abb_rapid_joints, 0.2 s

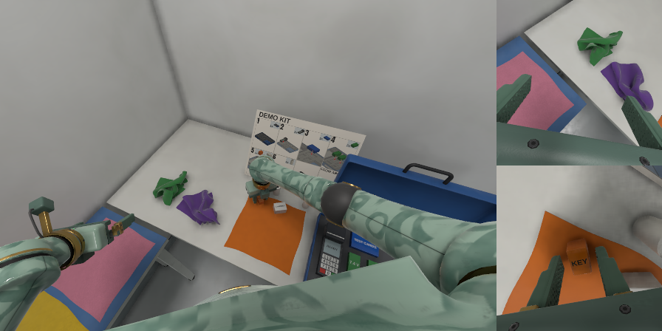R joints 42 7 -59 40 63 -78 45, 474 -144 27, 0 -1 -100, 13 -99 1, 40. L joints -19 37 -2 141 40 -88 56, 353 298 278, 67 0 -74, -1 -100 -1, 110. Torso joints 518. Base. Head -12 52. Camera 96 -15 749, 61 -12 -78, -20 -98 0
T_ROB_R: MoveAbsJ [42.1,6.7,-58.9,40.2,63.0,-78.3,45.1], vmax, fine, tool0;
T_ROB_R: g_MoveTo 39.6;
T_ROB_L: MoveAbsJ [-19.2,36.7,-2.2,141.2,40.3,-88.3,55.6], vmax, fine, tool0;
T_ROB_L: g_MoveTo 110.0;
Set_torso [517.9];
Set_base [0.0,0.0,0.0];
Set_head [-11.5,51.6];

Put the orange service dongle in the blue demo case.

T_ROB_R: MoveAbsJ [41.7,7.5,-58.7,41.6,63.3,-78.5,45.3], vmax, fine, tool0;
T_ROB_R: g_MoveTo 35.6;
Set_base [-0.1,0.0,0.0];
